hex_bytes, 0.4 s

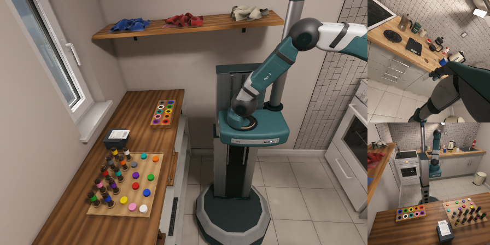R 782 526 485, 0 100 0, 89 0 -45, 96, tips 15 -12 123, 21 106 124, 4 106 125. Base. Camera 870, -6 62 78, 100 10 0

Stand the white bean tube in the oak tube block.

800800800800800800000800800800800800800800800800906801801
